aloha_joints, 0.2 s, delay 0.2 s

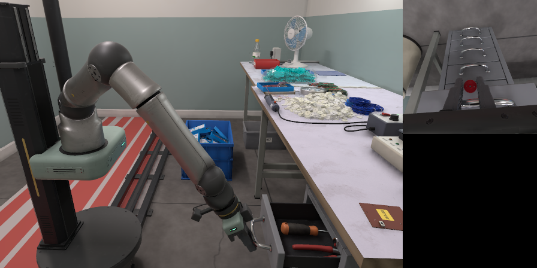R joints 50 59 23 92 1 8 -43, 617 -309 11, 50 0 -86, 0 100 0, 22. Torso joints 276. Base. Camera 510 -886 561, -4 93 -38, 100 4 0
[0.869, 1.029, 0.399, 1.607, 0.023, 0.133, -0.745, 0.20, 0.276, 0.000, 0.000, 0.000]

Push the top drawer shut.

[0.769, 1.176, 0.423, 1.303, 0.027, 0.183, -0.726, 0.17, 0.276, 0.000, 0.000, 0.000]
